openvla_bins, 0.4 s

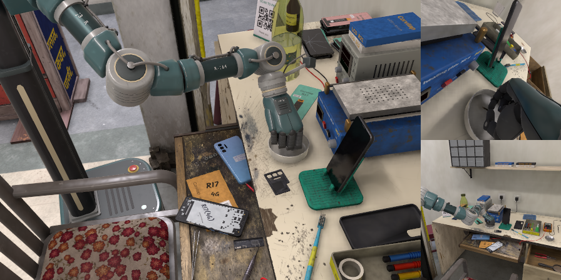R 195 16 989, 11 74 66, 27 62 -74, 0, tips 17 38 106, 19 52 108, 7 43 68, -10 40 61, -21 39 56. Camera 772, -9 -73 -68

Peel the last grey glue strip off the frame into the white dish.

128 128 128 128 128 128 22 129 119 129 126 139 128 128 128 131 128 128 130 127 128 129
